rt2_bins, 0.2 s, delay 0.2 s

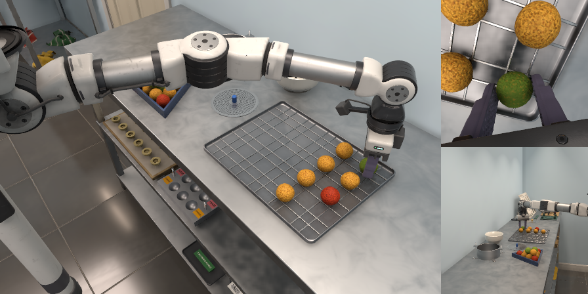R 742 -493 869, 0 0 -100, 93 37 1, 40. Base. Camera 116 -661 1495, 50 52 -69, 68 -73 -6

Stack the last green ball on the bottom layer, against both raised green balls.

0 128 128 128 128 128 128 179 128 128 128
